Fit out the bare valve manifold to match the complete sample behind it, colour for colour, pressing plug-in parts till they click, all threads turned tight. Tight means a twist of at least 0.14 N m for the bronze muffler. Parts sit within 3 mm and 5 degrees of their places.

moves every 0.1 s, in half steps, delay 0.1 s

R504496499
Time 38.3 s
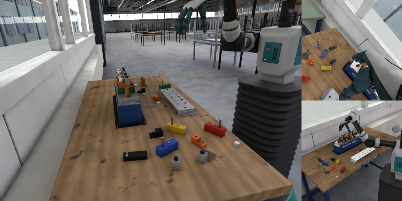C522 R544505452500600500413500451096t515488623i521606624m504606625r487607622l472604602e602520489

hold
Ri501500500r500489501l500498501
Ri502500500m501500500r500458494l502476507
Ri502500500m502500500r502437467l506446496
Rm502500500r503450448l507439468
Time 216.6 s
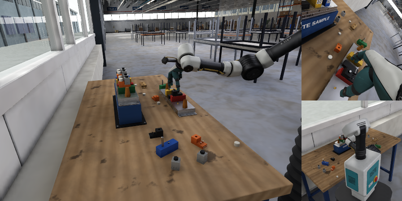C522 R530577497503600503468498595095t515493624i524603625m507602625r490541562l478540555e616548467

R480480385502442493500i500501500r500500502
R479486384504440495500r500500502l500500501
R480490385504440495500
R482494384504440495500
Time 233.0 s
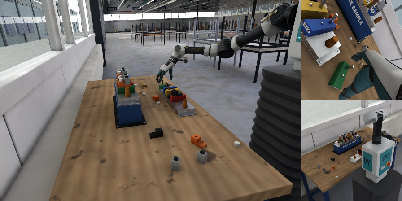C522 R524594584488597521414500448096t515489623i524605625m506606625r490540566l479539560e618536548

R503536498
R504526495
R504510495
hold
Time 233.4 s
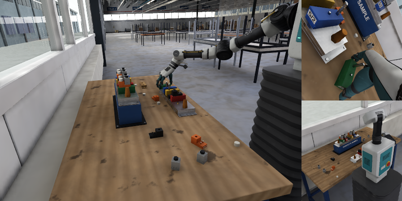C522 R524603584488597521414500448096t515489623i524605625m506606625r490540566l479539560e614538544

hold
hold
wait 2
R506494495
hold
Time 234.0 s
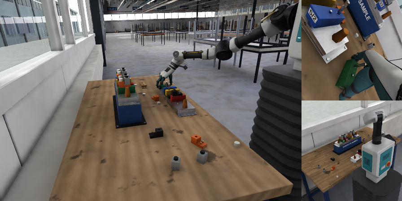C522 R524603584488597521414500448096t515489623i524605625m506606625r490540566l479539560e614538543

hold
hold
Rt500505501i500494501m500494500
R504494495t500511501i500487501m500488500
Rt500513501i500488500m500488500
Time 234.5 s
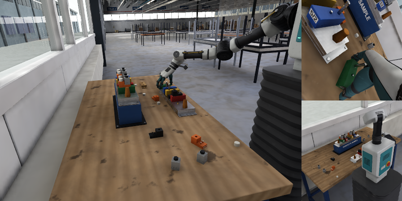C522 R525603584488597521414500448096t515490624i524603625m506604625r490540566l479539560e615538544

R505494496t500504501i500501500m500500501r500500499
Rt501520503i499495502m500495501r500500498l500500498
Rt501540500i499484503m500485500r500500497
R504492495t502547496i498476502m500478498r500500497l501500497
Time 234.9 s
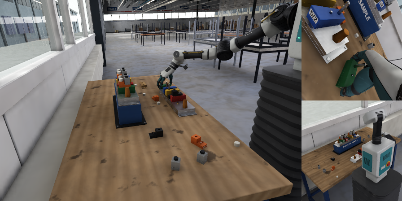C522 R525603584488597521414500449084t515498625i524598626m506597626r490540565l478539559e615538544

R504478495t502545496i499475502r500500497
R504458495t503545494i498474501m499476497r500500497l501501498
R507434485r500500497l501501498
R509418468500502500500r500500497l500500498
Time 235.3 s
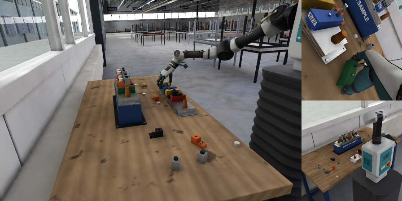C522 R525600583488597521414500449080t515501626i524597626m507596626r490540562l479540556e617538546

R512412446500506500500t503546494l500500498
R515416429500508500500r500501497l500500498
R516428411498508501500
R517436398498510501500l500501498
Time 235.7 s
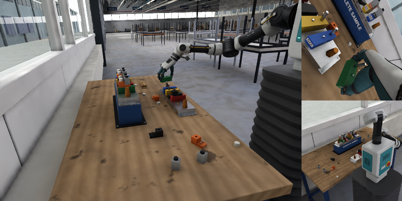C522 R526585575488597522413501451080t515501625i523596626m506596626r490540559l479540553e629535555

R519446387498512501500
R519454384500512500500t502546494r500501499
R519464384499512498500
R519470384499512498500
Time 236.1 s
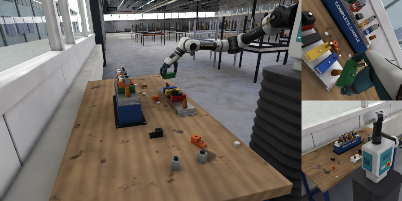C522 R530574554489597523409500458080t515501625i523596626m506596626r490541557l478541552e636533559

R519476381499512498500r499501499l500501499
R518480383500512500500
R518488380500512500500
R518494380500512500500
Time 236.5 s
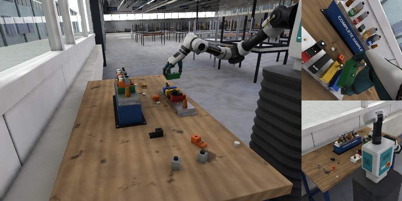C522 R534570531492597523406500466080t515501625i523596626m506596626r490542556l478542551e633549547

R520502379500512500500
R519510381500512500500
R519528384502510499500
R517544395502510499500
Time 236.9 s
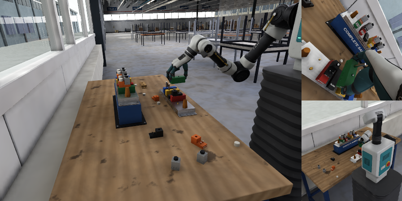C522 R537570511493597523404499473080t515501625i523596626m506596626r490542556l478542551e628568514

R515566422
R509580458500504500500
R505574486
R503556498
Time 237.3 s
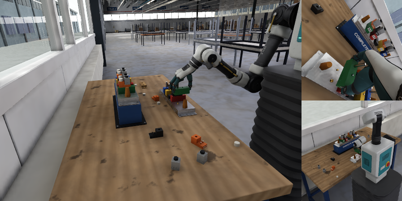C522 R540583492495597524402500479080t515501625i523596626m506596626r490542556l478542551e634574489

R503528498
hold
hold
R500494497
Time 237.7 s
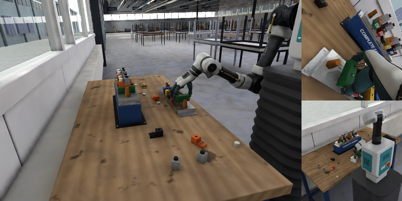C522 R540591492495597524402500479080t515501625i523596626m506596626r490542556l478542551e638575488

hold
hold
hold
R500498500
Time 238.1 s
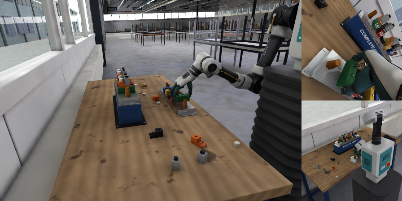C522 R540591492495597524402500479080t515501625i523596626m506596626r490542556l478542551e638575489

R497498500
hold
hold
hold
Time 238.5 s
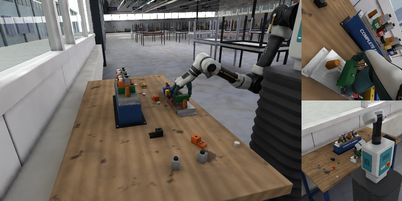C522 R539591492495597524402500479080t515501625i523596626m506596626r490542556l478542551e637575489

R504500499500502500500
R507504500498504501500
R506508498t501546495i500476501m500477498r500501500
R503506498
R502508499
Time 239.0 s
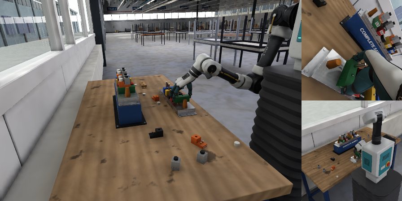C522 R540593492495597523402499481080t514501625i523596626m506596626r490542556l478542551e639576489

R502508499
R502510499
R503510498t504546495
R502512499
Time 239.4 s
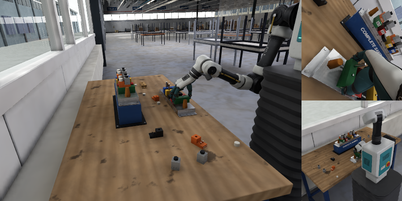C522 R540594492495597523402499481080t513500625i524595626m507596626r490543556l478542551e639576489

hold
hold
R503500498
hold
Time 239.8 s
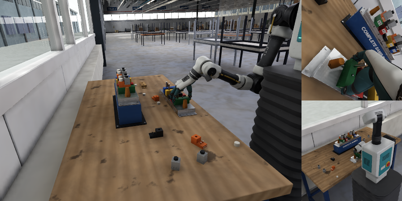C522 R540595492495597523402499481080t514500625i524595626m507595626r490543556l478542551e640576489

R502504499
R502510499
R503516498t504546495i498477501
R503522498
R502528499
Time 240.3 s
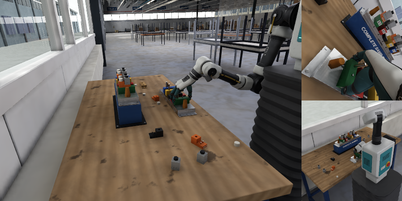C522 R540596492494597523402498481080t514500625i524595626m506595626r490543556l478542551e640576489

R502534499t504548494m500479498
R503536500499500496500
hold
R503530500
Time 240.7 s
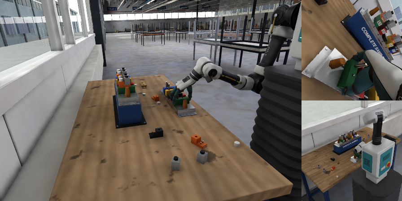C522 R540596492493597523402498482080t512500625i523595626m506595626r490543556l478542551e640576489

R503520500
R503512500
R503502500
R503498500
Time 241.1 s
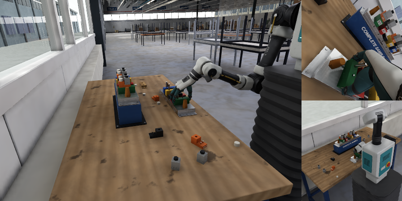C522 R540596492494597523402498482080t512500625i523595626m506596626r490543556l478542551e640576489

hold
hold
Rt502536498i499483501m499484499
R502498499t500512501i500494501m500494500
R502496499t500499500i500501500m500501500
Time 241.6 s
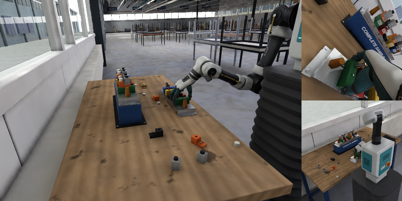C522 R540596492495597523402499481080t514500625i524596626m506596626r490543556l478542551e640576489

R502492499t500497500i500502500m500503500
R500480500t500497500i500502500
R497466502498498501500
R486454508497492500500i500499501
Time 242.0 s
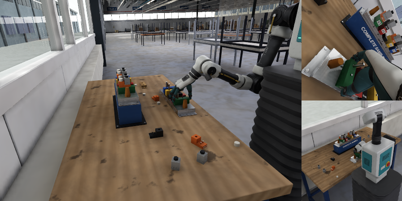C522 R540594492495597523402499481088t514496625i524599626m507599626r490543556l478542551e639576490

R476448515494488499500t500499500i500499500m500502500r500499502l500499501
R475452516494486499500t501498500i500501500r500498504l500498504
R479464513496490498500t501497499r500499503l501497504
R489480506499494498500i500504499m500501500r500499506l501499505
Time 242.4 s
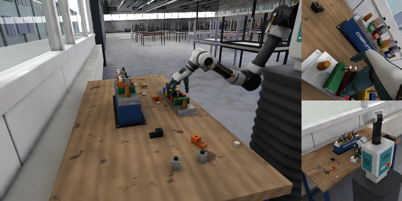C522 R535585495494598519404499474090t514494625i524598627m507601626r490541559l478540553e632573497

R497490500t500498500i500503499
Rt500499500r500499505l500500503
Rr500500502
Rr500500502l500500502
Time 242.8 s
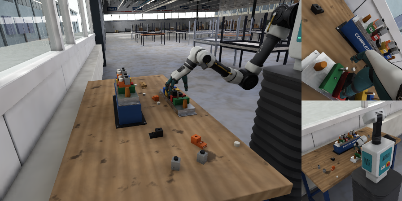C522 R534584496494598519404500472093t515492624i524599626m507601626r490540564l478539558e630572499

hold
Ri500503499l501500501
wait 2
R496482501497496500500t500511500i500493499m500489500
R486466508496492498500
R465460521493482498500t500510500i500493499m500489500
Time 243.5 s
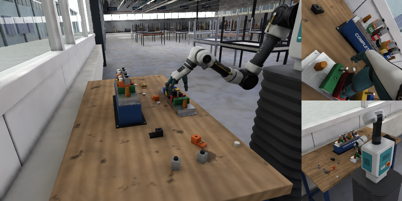C522 R534583496494598518404500471088t515495625i524598627m507599626r490540566l479539559e629572499

R447470532489474496500t500509499i500492499m500489499
R427490546485464493500t500511500i500490500m500488500
R419512552484460492500t500511500i500489500m500488500
R426536547484462492500t500511500i500488500m500488500
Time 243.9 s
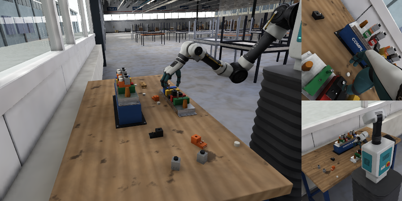C522 R524578501495599511410501456060t515509624i524585626m506583625r490540566l479539559e619564512

R437552539488468494500t500509500i500489500m500494500
R455566526492476496500t500503500i500494500m500495500
R469576518493484498500t500503500i500496500m500498500
R486570508497490500500t500501500
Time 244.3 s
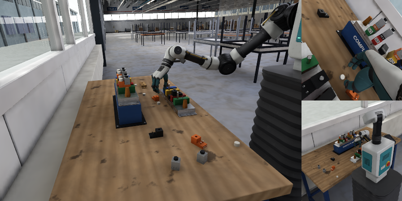C522 R511588510500600502423501437037t515520625i524572626m506572626r490540566l479539559e606553516

R495554504t501510498i500494499m500495498r500500499l500500499
R502530499t500502500i500500499m500500499r500500501l500500501
Ri500501500m500501500l500500501
R503498498500500500500r500500501
